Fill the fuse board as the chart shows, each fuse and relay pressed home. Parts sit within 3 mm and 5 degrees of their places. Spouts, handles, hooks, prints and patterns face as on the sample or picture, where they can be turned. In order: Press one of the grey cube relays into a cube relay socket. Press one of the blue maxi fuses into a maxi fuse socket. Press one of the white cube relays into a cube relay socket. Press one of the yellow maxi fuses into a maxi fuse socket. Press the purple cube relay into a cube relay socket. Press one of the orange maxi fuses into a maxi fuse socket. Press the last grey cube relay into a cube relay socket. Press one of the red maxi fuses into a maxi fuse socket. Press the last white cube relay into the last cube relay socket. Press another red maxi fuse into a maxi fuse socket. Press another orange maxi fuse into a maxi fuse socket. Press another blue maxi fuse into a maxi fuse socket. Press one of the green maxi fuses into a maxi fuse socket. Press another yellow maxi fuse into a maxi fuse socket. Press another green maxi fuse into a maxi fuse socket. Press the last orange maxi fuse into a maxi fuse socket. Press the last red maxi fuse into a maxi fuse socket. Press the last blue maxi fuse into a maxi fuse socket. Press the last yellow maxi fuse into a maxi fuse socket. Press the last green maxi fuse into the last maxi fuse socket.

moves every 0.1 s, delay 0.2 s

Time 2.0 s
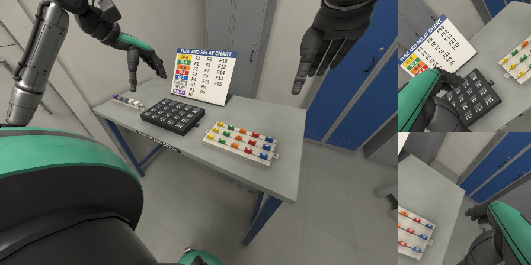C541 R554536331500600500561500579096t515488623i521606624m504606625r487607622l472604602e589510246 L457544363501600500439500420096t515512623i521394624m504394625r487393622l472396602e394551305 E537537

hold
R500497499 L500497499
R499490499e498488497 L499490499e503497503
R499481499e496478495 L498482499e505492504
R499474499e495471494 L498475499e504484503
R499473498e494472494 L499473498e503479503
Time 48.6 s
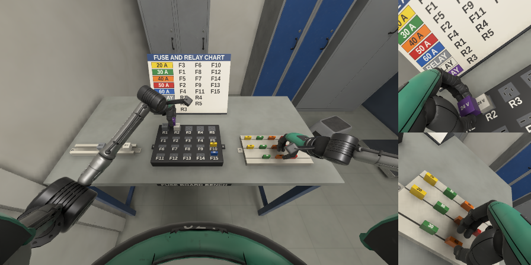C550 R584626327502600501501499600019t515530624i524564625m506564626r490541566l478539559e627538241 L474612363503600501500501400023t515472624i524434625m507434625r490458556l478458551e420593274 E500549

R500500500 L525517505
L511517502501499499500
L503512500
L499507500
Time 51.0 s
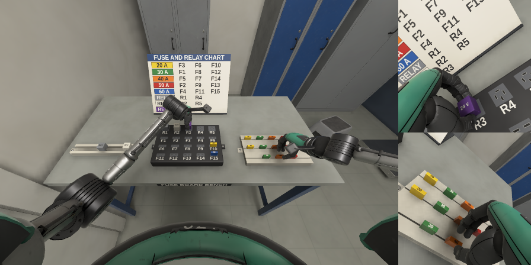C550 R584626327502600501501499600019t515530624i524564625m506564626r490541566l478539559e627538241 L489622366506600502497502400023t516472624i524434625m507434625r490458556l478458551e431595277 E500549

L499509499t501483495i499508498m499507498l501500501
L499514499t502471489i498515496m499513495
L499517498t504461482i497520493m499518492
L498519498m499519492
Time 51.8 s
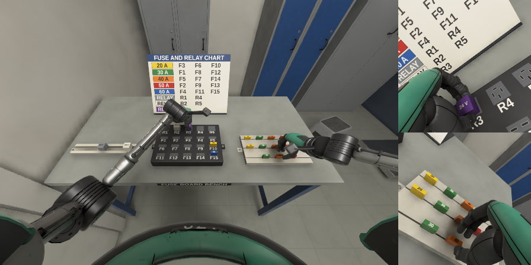C550 R584626328502600501501499600019t515530624i524564625m506564626r490541566l478539559e626538242 L489625367506600503497504400021t515471624i523434625m505435624r490457557l478458551e431596277 E500549

R500500502 L499500500
L500498500
L500497500
hold
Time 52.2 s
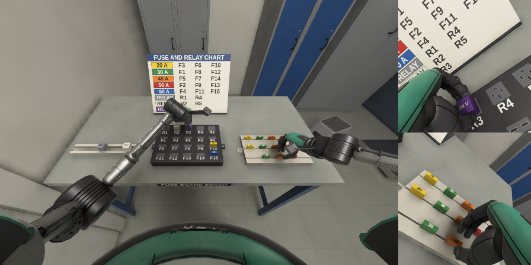C550 R584626327502600501501499600019t515530624i524564625m506564626r490541566l478539559e627538241 L489625366506600502497502400021t515471624i523434625m505435625r490457556l478458551e431595276 E500549

hold
R500504500 L499498500t502479493i499511497m500510496
R500509500 L499499500t500499500i500501500m500501500
R500511499 Lt500501500i500499500m500499500
R500510499t500502500i500498500m500497500 L499497500t500501500i500498500m500498500
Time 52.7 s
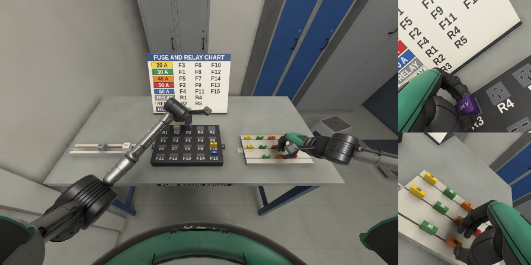C550 R584627328502600501501499600019t515530624i524564625m506564626r490541566l478539559e627539241 L489625366505600502497502400022t515471624i523434625m505435625r490457556l478458551e431595276 E500549

R500507500t500504500i500496500m500495500 L498491499t500501500i500498500m500498500
R500505500m500495499 L496484498t500502500i500497500m500497500
R499503500t500504500i500496500m500494499 L485482495t500509499i500493500m500493500r500502504l500501503
R499502500t500504500i500496500m500495500 L472484492t500507500m501494500r500501503
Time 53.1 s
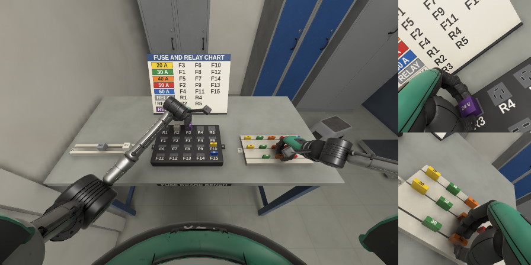C550 R585631327502600501501499600015t515531624i524562625m506561626r490541566l478539559e626541242 L489623366506600502497502400027t515474625i523432625m505432625r490457556l478458551e431595276 E500549

Ri500496500 L459490489i501496500m501497500r500502507l501502506
R500499499t500499500i500495500m500501500 L451496487i501500500r500500504l500501503e464498482
R500494499t500501500i499500500m500499499 L449499486500500501500t500499500r500500504e462496479
R500488500t501506498i499499499m500496498r500500499 L449499486t500499500r500500502l500500502
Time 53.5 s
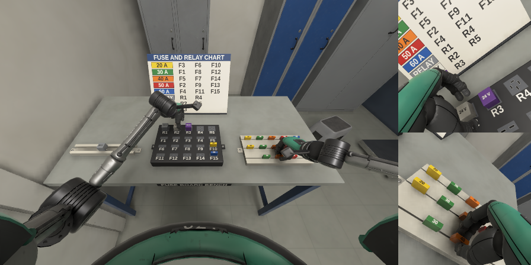C550 R584632328502600501501499600007t515535624i524557625m506556626r490541566l478539559e626542242 L477617363505600502497502400040t515481624i523425625m506426625r490458560l478460554e423595273 E500549

R500478500t501513496i499497498m500494498r500500497l501500497 L449499486r500500502
R497469500t502514496i499495498m500494498 L449498486499499501500
R483469500i499494498r500500497 L449499486r500501502l501500502
R467474500t501512496m499493497r500500497l501501497 L449499487
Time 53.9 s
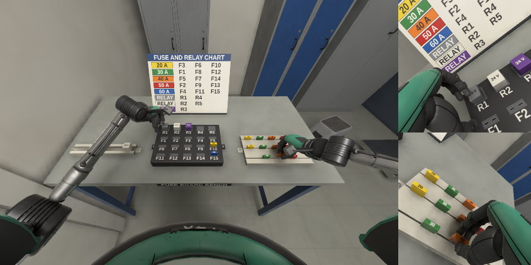C550 R585627327502600501501499600005t515536624i523557625m506555625r490541565l478539559e627539241 L455617357505600502497502400039t515481624i524426625m506426625r490459564l478460557e407593263 E500549

R455485501 L449500487500500501500
R449495501499500500500r500500497 L449500487
R447499502r500500497l500500498e488544529 L450500487
R447499502 L450500487
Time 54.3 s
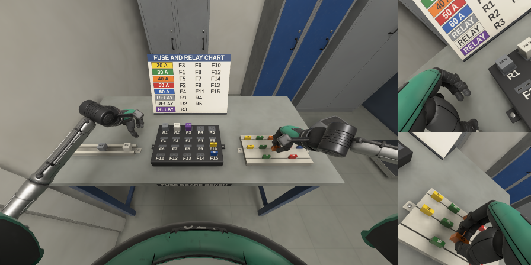C550 R572616328502600501501499600004t515537624i523557625m506555625r490541561l479540555e626541243 L433617352503600502498502400039t515481624i524426625m506426625r490460566l479460559e394588252 E500549

R446500501r500501497l500500498 L450503486500500501500
R446501500 L451506486
R446500501 L457510489
R447499501t500511496r499501499l500501499 L466513491500499501500
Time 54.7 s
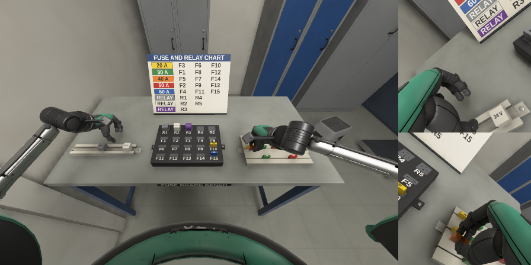C550 R549616328502600500501500600004t515537624i523557625m506555625r491541558l479540553e619561256 L411618346502600502498502400039t515481624i524426625m506426625r490460566l479460559e385580240 E500549

R447500501e458530533 L476512494
R447500501e456524533 L485508496
R446500501500500500500e453521530 L493504498
R448501500e452517525 L498501499
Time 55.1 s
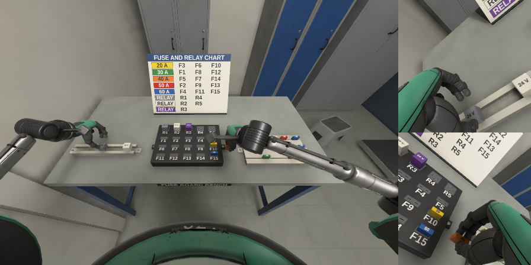C550 R526616329502600500502500600004t515536624i523557625m506555625r490542557l479541551e603577270 L396623342502600502499502400039t515481624i524426625m506426625r490460566l479460559e382577233 E500549

R459507500500500500500
R473514500
R486515500500500500500
R495512500499500500500
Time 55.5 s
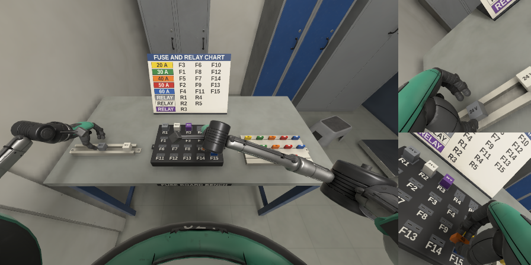C550 R505618329503600500502500600004t515536624i523556625m506555625r490542556l478541551e584584281 L394624341501600502499502400039t515481624i524426625m506426625r490460566l479460559e382576232 E500549

R500506500
hold
hold
hold
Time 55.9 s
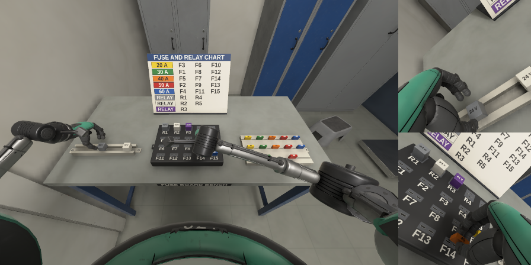C550 R501623329503600499502501600004t515536624i523556625m506555625r490542556l478541551e580586281 L393624341501600502499502400039t515481624i524426625m506426625r490460566l479460559e382576233 E500549

R499501499502496499500
R498503499504493498500
R499503499503494499500
R501503500
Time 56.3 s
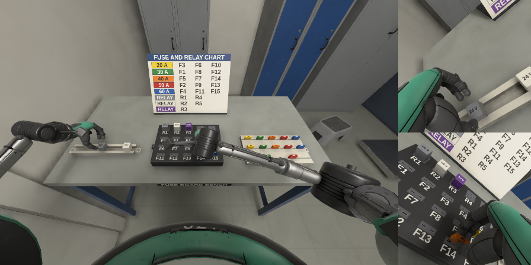C550 R501623329504600501498499600004t515536624i523556625m506555625r490542556l478541551e581586281 L394624341501600502499502400039t515481624i524426625m506426625r490460566l479460559e382576233 E500549

R501503501
R501504501
R501506500
R500507500
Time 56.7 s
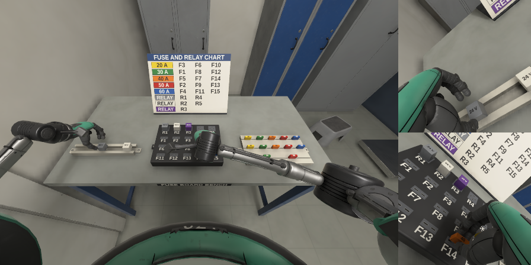C550 R501624329504600503494498600004t515536624i523556625m506555625r490542556l478541551e582586280 L394624341501600502499502400039t515481624i524426625m506426625r490460566l479460559e382576233 E500549

hold
R500503499
hold
hold
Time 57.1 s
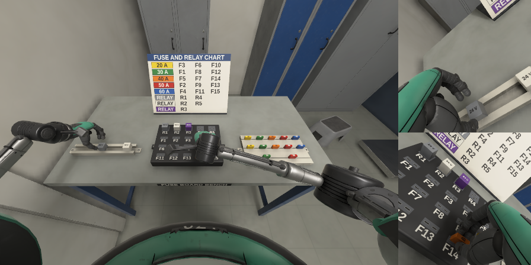C550 R501626330504600503494497600004t515536624i523556625m506555625r490542556l478541551e582586280 L394624341501600502499502400039t515481624i524426625m506426625r490460566l479460559e382576233 E500549

R500506500t501514495i499494498m500492495r500501500l500501500
R500510499t502524490i498490496m499487493
R500512499t503529487i498487495m499485492
R501513499
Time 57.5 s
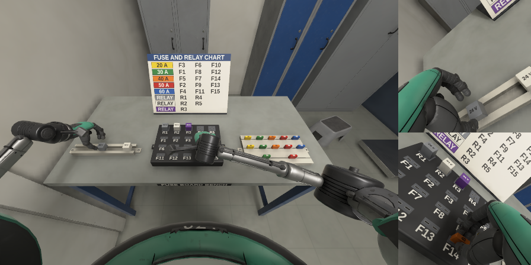C550 R501627330504600503494497600004t514536624i523556625m506555625r490542556l478542551e582586280 L394624341501600502499502400039t515481624i524426625m506426625r490460566l479460559e382576233 E500549

R501511500
R500510499t504529486i497487494m498487493r500500499
R500506499
R499502500
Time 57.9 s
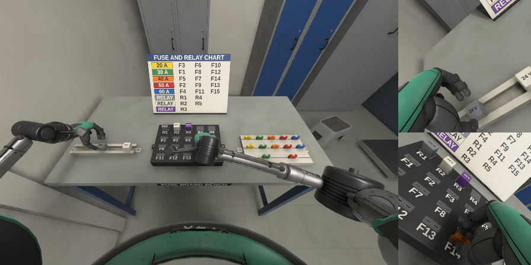C550 R501628330504600504495496600003t515537624i524555625m508554624r490543557l478542551e582587279 L393624342501600502499502400039t515481624i524426625m506426625r490460566l479460559e382576233 E500549

R499499500e499497504
R499497500
hold
hold
